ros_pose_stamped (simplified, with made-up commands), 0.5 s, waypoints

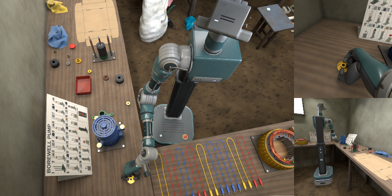R 545 -323 810, 49 6 -87, 11 -99 -1, 11, tips 17 28 106, 17 66 108, 6 43 74, -10 40 66, -21 39 59. Base. Camera 614 -265 2036, -43 0 -90, -5 100 3
pose: {position: {x: 0.5445, y: -0.3233, z: 0.8096}, orientation: {x: -0.965, y: -0.053, z: -0.257, w: 0.019}}
gripper: {position: 0.0110}
thumb: {thumb_x: 0.0173, thumb_y: 0.0284, thumb_z: 0.1064}
index: {index_x: 0.0173, index_y: 0.0655, index_z: 0.1083}
middle: {middle_x: 0.0065, middle_y: 0.0433, middle_z: 0.0741}
ring: {ring_x: -0.0098, ring_y: 0.0400, ring_z: 0.0662}
little: {little_x: -0.0210, little_y: 0.0393, little_z: 0.0593}
base: {forward: 0.0000, left: 0.0000, turn_left: 0.000}

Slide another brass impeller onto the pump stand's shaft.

pose: {position: {x: 0.5446, y: -0.3235, z: 0.8018}, orientation: {x: -0.965, y: -0.053, z: -0.257, w: 0.019}}
gripper: {position: 0.0113}
thumb: {thumb_x: 0.0173, thumb_y: 0.0283, thumb_z: 0.1064}
index: {index_x: 0.0171, index_y: 0.0656, index_z: 0.1082}
middle: {middle_x: 0.0059, middle_y: 0.0434, middle_z: 0.0740}
ring: {ring_x: -0.0098, ring_y: 0.0400, ring_z: 0.0664}
little: {little_x: -0.0208, little_y: 0.0393, little_z: 0.0594}
